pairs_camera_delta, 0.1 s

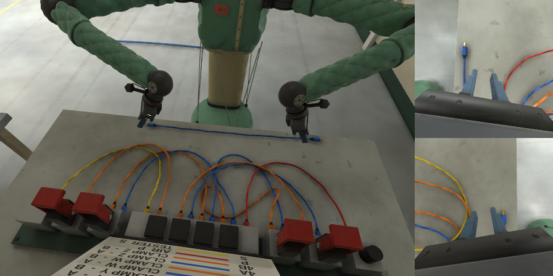R -264 -67 881, -51 55 66, -11 -80 59, 30. L 373 -7 846, 47 64 61, -30 77 -57, 30. Base. Camera 764, 1 -59 -81

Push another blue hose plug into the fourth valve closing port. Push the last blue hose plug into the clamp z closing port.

R: position x=+12 y=-17 z=+18 rotation rx=+0.2 ry=+4.1 rz=+5.5 | L: position x=+45 y=-15 z=+17 rotation rx=+0.0 ry=-4.2 rz=-5.6 | base forward=+0 left=+0 turn_left=+0.0
